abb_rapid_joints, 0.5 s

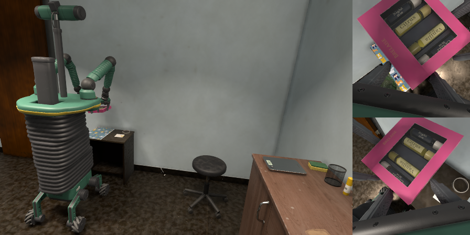R joints 22 50 29 120 80 -2 44, 493 -93 829, 27 31 -91, 78 -62 1, 91. L joints -9 49 2 116 107 15 33, 494 40 806, 26 -33 -91, -78 -62 0, 94. Torso joints 661. Base. Camera -1485 -1092 1453, 95 11 -30, 13 -99 6
T_ROB_R: MoveAbsJ [22.0,49.5,29.2,119.8,79.6,-2.3,43.6], vmax, fine, tool0;
T_ROB_R: g_MoveTo 90.7;
T_ROB_L: MoveAbsJ [-9.2,49.5,2.0,116.1,107.4,15.1,33.1], vmax, fine, tool0;
T_ROB_L: g_MoveTo 94.4;
Set_torso [660.8];
Set_base [0.0,0.0,0.0];

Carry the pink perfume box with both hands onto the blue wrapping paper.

T_ROB_R: MoveAbsJ [23.1,50.6,30.6,119.8,71.6,-2.8,50.4], vmax, fine, tool0;
T_ROB_R: g_MoveTo 89.2;
T_ROB_L: MoveAbsJ [-9.7,49.7,1.8,116.1,108.7,16.0,31.6], vmax, fine, tool0;
T_ROB_L: g_MoveTo 92.2;
Set_torso [609.5];
Set_base [0.1,0.1,0.0];
